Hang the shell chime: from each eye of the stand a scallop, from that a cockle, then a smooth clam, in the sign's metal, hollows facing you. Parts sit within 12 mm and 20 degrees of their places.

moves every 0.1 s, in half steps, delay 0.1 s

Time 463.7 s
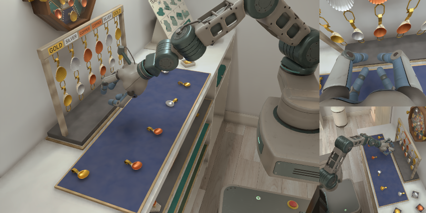C534 R460627450430567523570561536041t500470658i530500657m500530658r470500657e567548447

R471516367483498461500e424526458
R469518368484496463500
R467522369484496463500
R467524372484496463500
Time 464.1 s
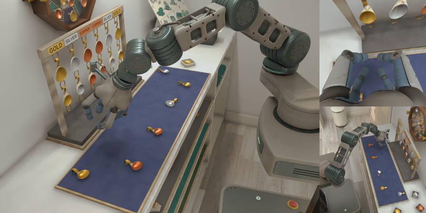C534 R453632418454588511586541531041t500470658i530500657m500530658r470500657e547555435

R470524387484496467500
R473524402484496470500
R477526414485496471500
R480532429487496475500
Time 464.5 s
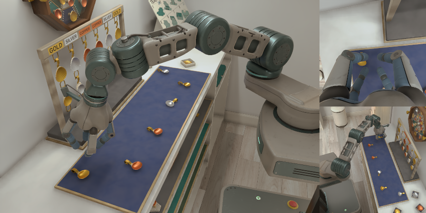C534 R448637398474596502592525530041t500470658i530500657m500530658r470500657e533565426

R485530444491496480500
R492526467494498487500
R497520485498500494500
R499510496
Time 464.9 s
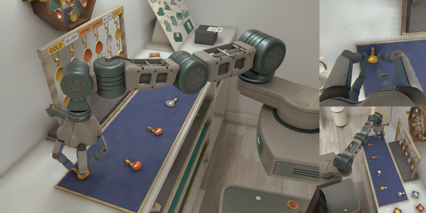C534 R446643387487599496594513530041t500470658i530500657m500530658r470500657e520591418

R499504498
hold
R500500500
hold
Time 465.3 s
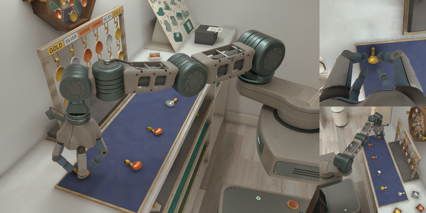C534 R446644387487599496594513530041t500470658i530500657m500530658r470500657e519591418

hold
R502510499500502500500t500506500i495500500m500495500r505500500
R502518499500504500500
R502522499m500495500r505500500
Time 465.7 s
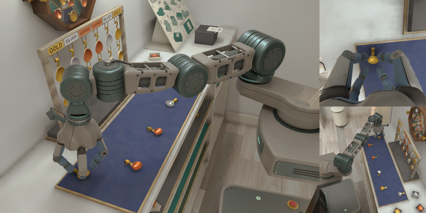C534 R446645387487599497595513529037t500473658i528500657m500528658r472500658e519592418

R502520499t500501500m500498500r502500500
R503516500t500504498i495500498m500495498r505500498
R500510500503500500500t500502500i497500500m500497500r503500500
Rt500503499i496500499m500496499r504500499
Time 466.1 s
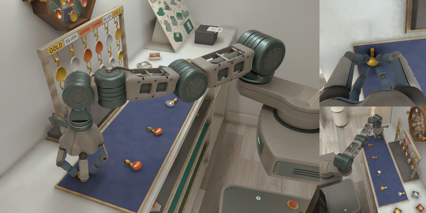C534 R447649387487599497595513529026t500478657i523500656m500523657r477500657e520595417

R500502500500500500500t500505498i493500497m500493497r507500497
Rt500499501i500500501m500500501r500500501
Rt500503501i498500501m500498501r502500501
Rm500499502
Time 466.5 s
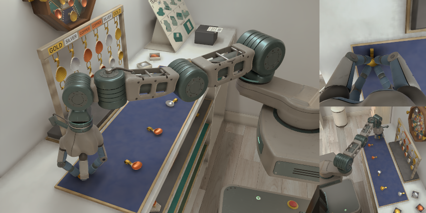C534 R447650387487599497595513528021t500480657i520500656m500520656r480500656e520595417

Rt500505500i497500501m500497501r503500501
Ri496500500m500496500r504500500
R500500500t500503499i497500499m500496499r504500499
Rt500506497i492500496m500492496r508500496
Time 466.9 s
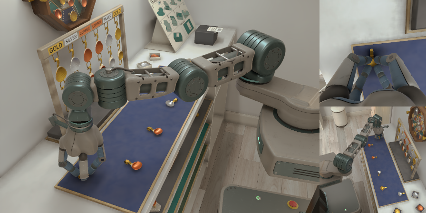C534 R447649387487599497595513529015t500483657i517500657m500517658r483500657e520595417

Rt500508496i488500494m500488494r512500494
Ri490500495
hold
Rt500506497i492500496m500491496r509500496
Rt500505498i494500497m500493497r507500497
hold
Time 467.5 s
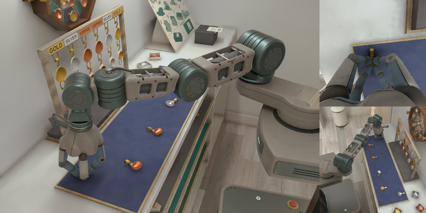C534 R447649387487599497595513529012t500484657i515500656m500515657r485500657e520595417

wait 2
R500498500
R500492500
R500482503
R501472509498500504500
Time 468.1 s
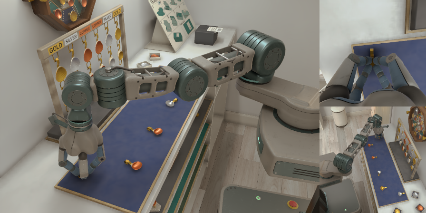C534 R447648387487599497595513529012t500484657i515500656m500515657r485500657e520593417

R502462528501500516500
R503458549512498531500
R504458573523496547500
R504468590532496556500t500506497i492500496m500491495r509500495
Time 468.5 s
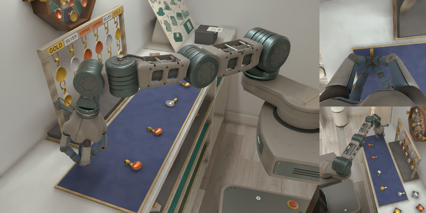C534 R446640397466594504590531532012t500484657i515500656m500515657r485500657e532584422

R502478601536498562500t500507497i491500496m500490495r510500495
R499488600537498564500
R494498599539500563500i491500495
R489504596538500561500
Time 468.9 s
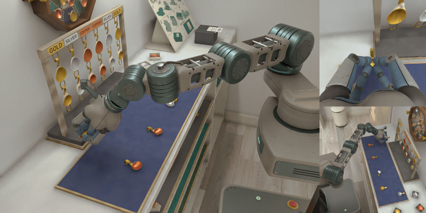C534 R445636416433571521572555542011t500485657i515500656m500515656r485500657e550587426

R483510577533500550500e548562513
R480512558525500539500e518544512
R478512535516500526500e499530508
R483512521508500514500e493522507
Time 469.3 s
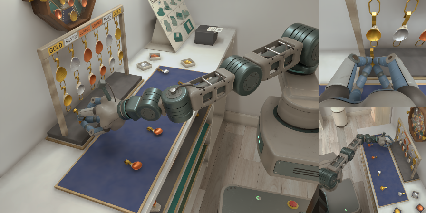C534 R440637432414538533550566556011t500485657i515500656m500515656r485500657e560600430

R490506510t500506497i492500496m500492496r508500495
R495504503501500502500t500505498i494500497m500494497r507500496
hold
hold
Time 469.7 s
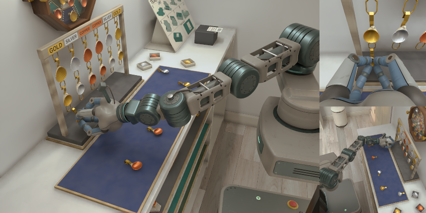C534 R438637433413535534548567557011t500485657i515500656m500515656r485500657e559601430

hold
R491494501496502501500
R481488504491504501500
R477492506492502503500
